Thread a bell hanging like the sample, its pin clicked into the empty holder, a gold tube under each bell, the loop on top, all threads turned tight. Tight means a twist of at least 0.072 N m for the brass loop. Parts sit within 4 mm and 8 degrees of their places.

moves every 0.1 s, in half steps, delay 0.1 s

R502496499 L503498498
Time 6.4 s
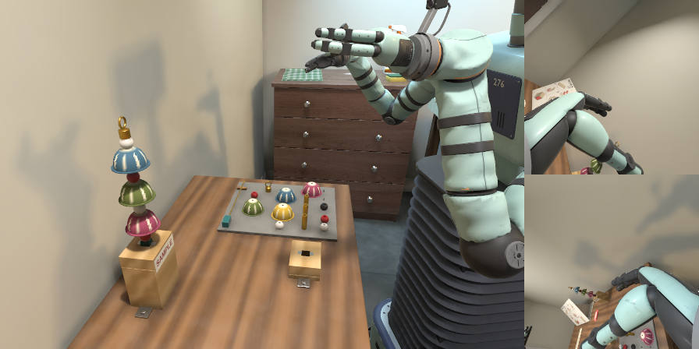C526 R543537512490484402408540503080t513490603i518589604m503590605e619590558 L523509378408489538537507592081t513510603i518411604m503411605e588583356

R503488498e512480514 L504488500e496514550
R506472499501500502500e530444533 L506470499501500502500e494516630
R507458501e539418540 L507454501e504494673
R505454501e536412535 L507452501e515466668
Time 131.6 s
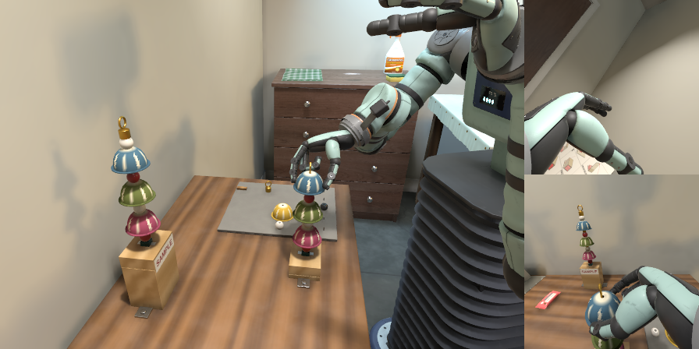C526 R520570388469566431409500540031t513509604i513568605m506538553e571581470 L525500326402499520518534592081t513510603i518411604m503410605e593579338

R502494503t500495500m500499505
R504492507m500498506
R509484516i500502500m500499506e498498508
R514474529t500504500i500497500m500500506e501500513
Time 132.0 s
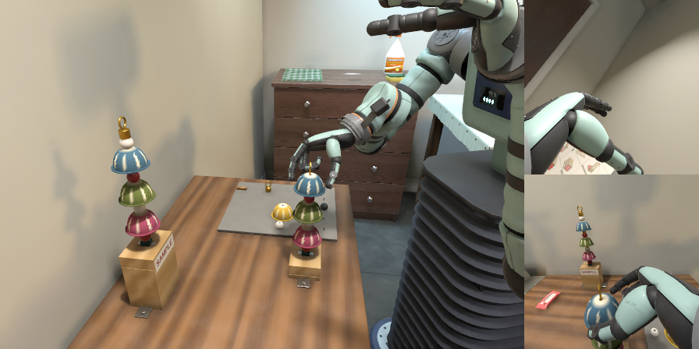C526 R521569389469566431409500540038t512505605i513574605m506536558e571581470 L524500326402499520518534592081t513510603i518411604m503410605e593579338

R514466549500496500500t500510500i500491500e502506529
R512472565500488500500t500512500i500488500e501508550
R493504568499478498500t500511500i500488500e495500593
R472538564499468498500t500501500i500498500e495488625
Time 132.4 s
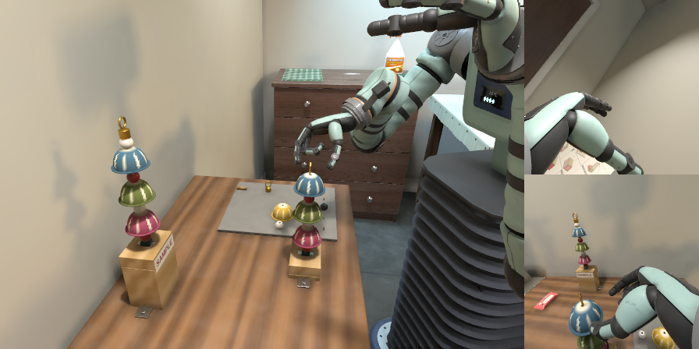C526 R523564398472566430407500536027t512512605i513567605m506537562e571582476 L525500326402499520518534592081t513510603i518411604m503410605e594579338

R464554562497462499500t501505499i501494499m500500498
R462558563497460499500t500501500i500498500m499500500
R459560565498462501500t500504500
R457564566498462501500t500502500i500498500
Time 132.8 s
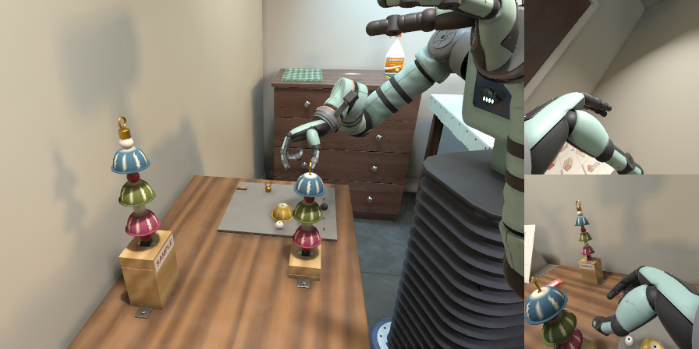C526 R515576412495565425400501507018t513517604i513559605m505537562e572577507 L524500326402500520518534592081t513510603i518411604m503410605e594579338

R458568568497460499500t500507499i500493499m500500498
R459570565496464500500t500501500i500499500m501500500
R467570547496474500500i500501500
R480570521498482501500m500500501
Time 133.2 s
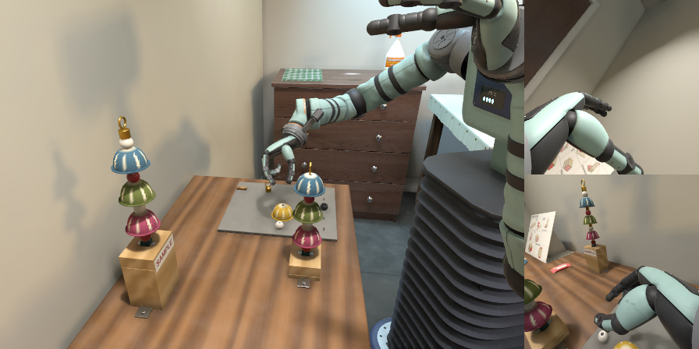C526 R507592425516564425402500480012t513521604i513556605m505536561e571569519 L524500326402500520518534592081t513510603i518411604m503410605e594579338

R493558499500488500500
R501542490500494500500
R503522494
hold
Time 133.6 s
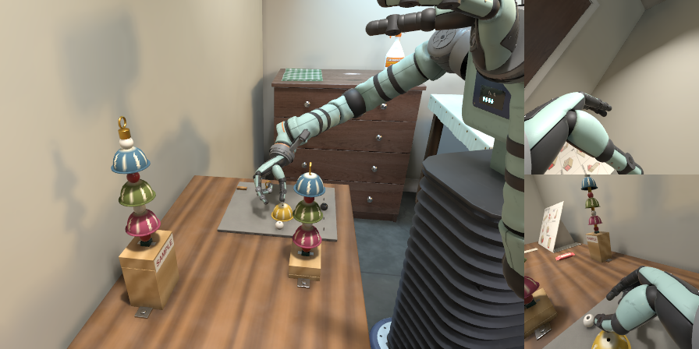C526 R505603425522563426404500472015t513520604i513559605m505536562e571571516 L524500326402500520518534592081t513510603i518411604m503410605e593579338

R503498501
hold
R503498498
R505508488
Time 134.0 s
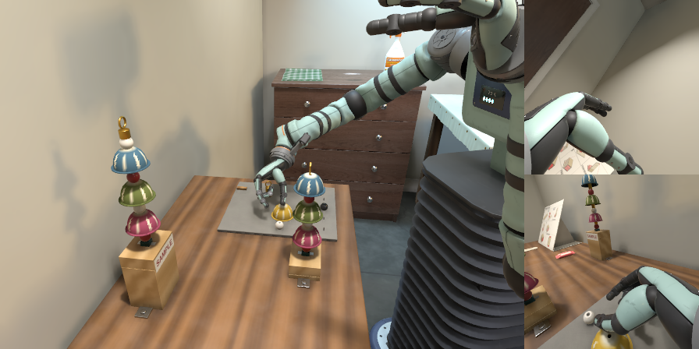C526 R505604425522563426404500472015t513520604i513559605m505536562e571571516 L524500326402499520518534592081t513510603i518411604m503410605e594579338

R508520477
R510528469
R511530466501500502500t500503500i499499500
R510526473t500505500i499496500
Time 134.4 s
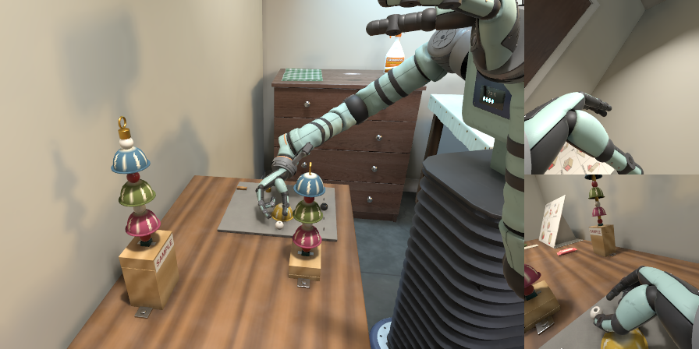C526 R507611419522564426404500472015t513520604i513559605m505536562e571575511 L524500326402500520518534592081t513510603i518411604m503410605e594579338

R508518482t500505500i500496500
R504508491t500505500i500496500
Rt500504500i500496500
Rt500504500i500496500
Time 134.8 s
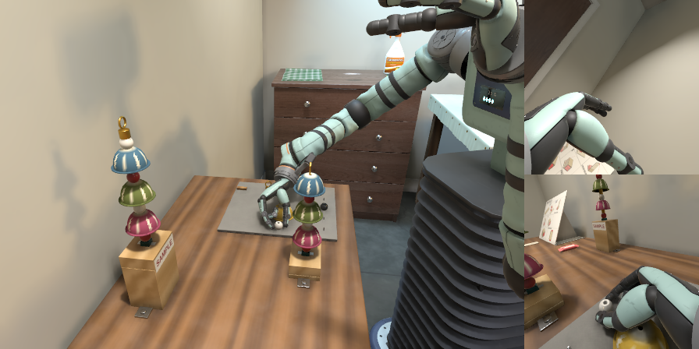C526 R508614416521564426404500472008t513525605i513555605m505536562e572577508 L524500326402499520518534592081t513510603i518411604m503410605e593579338

Rt500500499i500499500
Rt500504499i501496499m500500499
Rt500505498i501495498m500500497
R503494501
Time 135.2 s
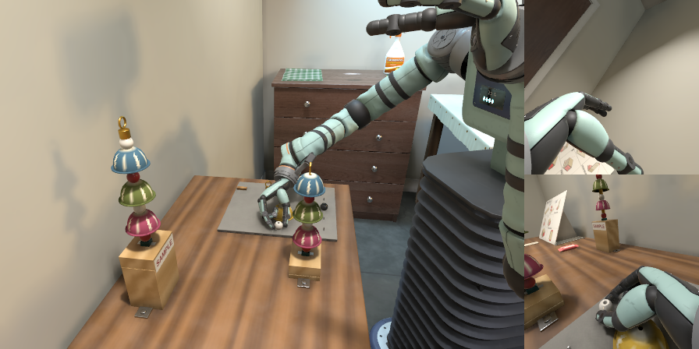C526 R507613416521564426404500472007t513526604i513554605m505537561e572577508 L524500326402500520518534592081t513510603i518411604m503410605e594579338

R503480501t500506499m500500497
R503460498500502500500m500500497
R508432491500508500500t501505499
R511410482500518500500m500500498
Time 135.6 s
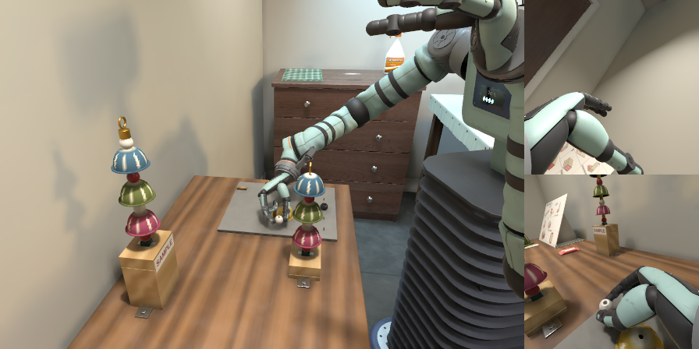C526 R508605416519564425403500475006t512526604i513554605m505537557e571575510 L524500326402499520518534592081t513510603i518411604m503410605e594579338

R515400473500526500500
R519396469500532500500
R520398466500536500500
R517398465500538500500
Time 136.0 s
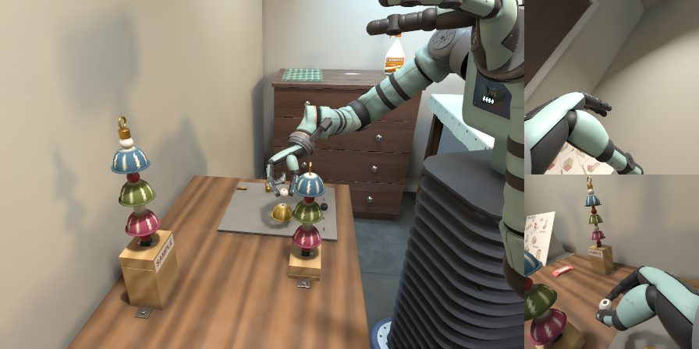C526 R511584409502564423400500498006t513526604i513554605m505537556e572579504 L525500326402499520518534592081t513510603i518411604m503410605e594579338

R517398465500538500500
R520398463500536500500
R523406459500536500500
R523420452500534500500
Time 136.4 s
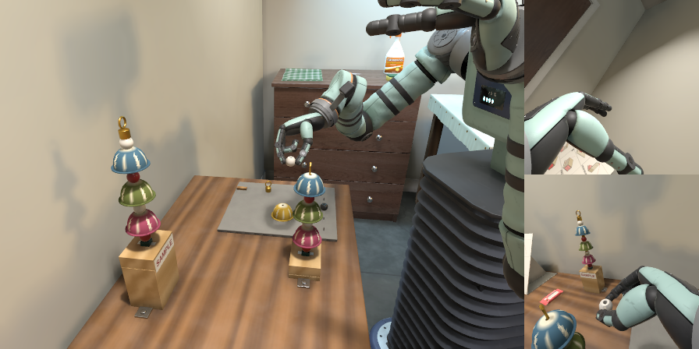C526 R514563402480564425403500526006t513526604i513554605m505537556e567579485 L524500326402499520518534592081t513510603i518411604m503410605e593579338

R526448441500526500500e480478408
R530474435501516502500e483476429
R526492444501510502500e496486445
R520500459e504494459
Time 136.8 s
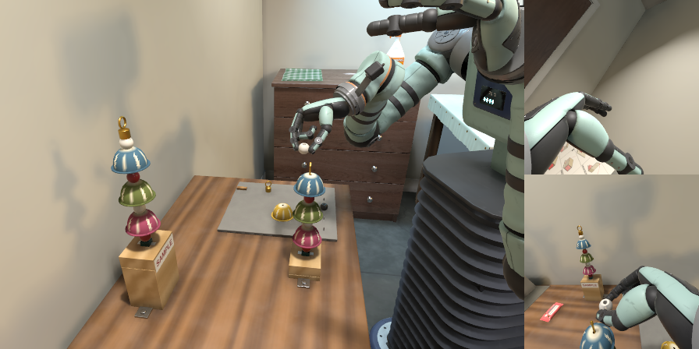C526 R519556389469564429408499540006t513526604i513554605m505537556e566576468 L524500326402499520518534592081t513510603i518411604m503410605e593579338

R513500479500502500500e503496480
hold
hold
hold
R501498502
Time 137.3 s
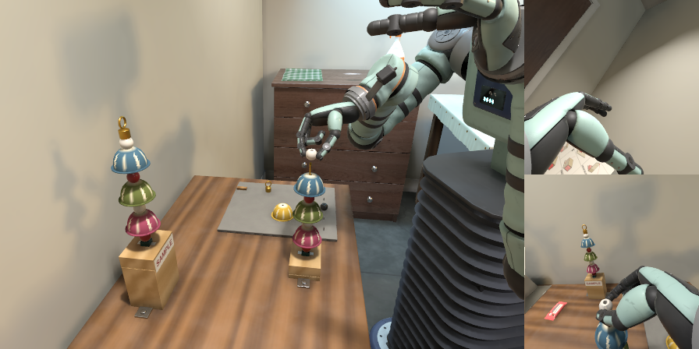C526 R520556387468564430409500541006t513526604i513554605m505537556e566575465 L524500326402499520518534592081t513510603i518411604m503410605e593579338

hold
R503500501
R502504503
R502508503
R502508503
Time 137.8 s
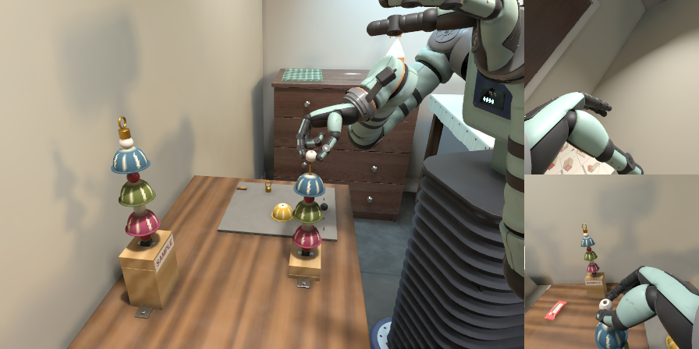C526 R520557387468564430409499541006t513526604i513554605m505537556e566576466 L525500326402499520518534592081t513510603i518411604m503410605e593579338

R502508503
R501508502
R501506502
R504502502
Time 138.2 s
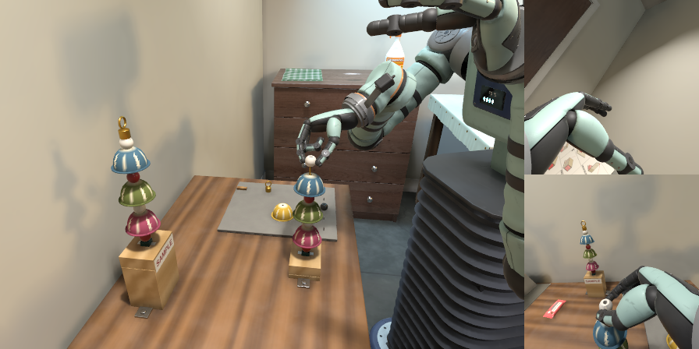C526 R520560387468564430409499540006t513526604i513554605m505537556e567577467 L525500326402499520518534592081t513510603i518411604m503410605e593579338

hold
hold
hold
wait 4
R502504503
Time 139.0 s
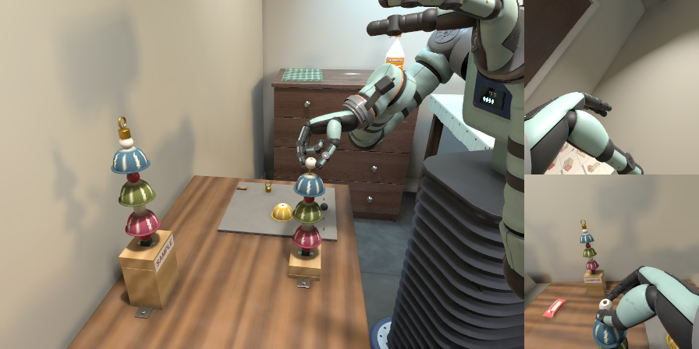C526 R521560387469564430409500540006t513526604i513554605m505537556e567577467 L525500326402499520518534592081t513510603i518411604m503410605e593579338

R502510503
R502512503
R502510503t500504499i500497499
Rt500501500i500499500
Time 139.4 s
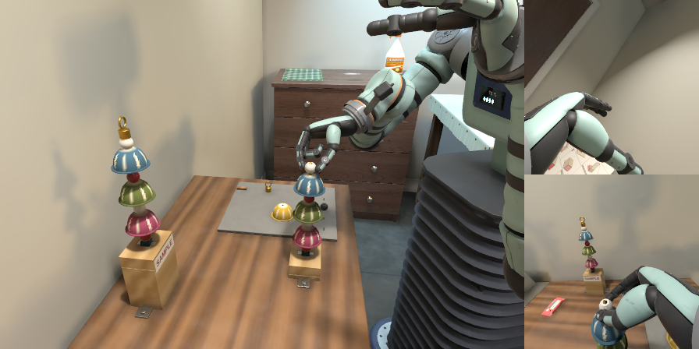C526 R520563387468564430409500541006t513526604i513554605m505537556e568578469 L525500326402499520518534592081t513510603i518411604m503410605e593579338

Rt500499500i500501500
R504496502t500498500i500501500
Rt500498500i500502500
R502496503t500497500i500502500
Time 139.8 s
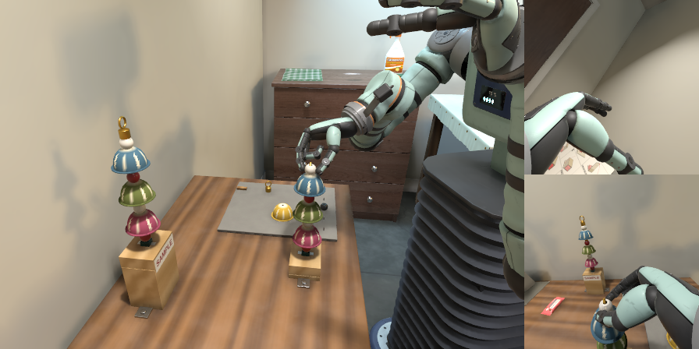C526 R521563387468564430409500540009t513524604i513555605m505537556e568578469 L525500326402499520518534592081t513510603i518411604m503410605e593579338

R503496505t500494500i500505500m500500501
Ri500504500m500499503
R503494505
R510482517t500498500m500500504
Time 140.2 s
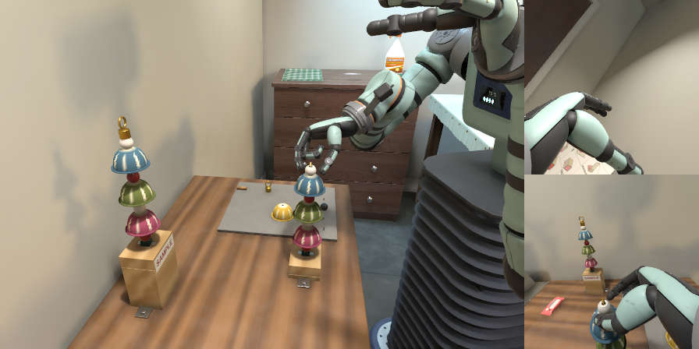C526 R521563388468564430409499540016t513519604i513560605m505536559e568578469 L525500326402499520518534592081t513510603i518411604m503410605e593579338

R515470535m500501503e500502512
R512466565m500501503e501506530
R505468585e505512545
R499476579e505508545
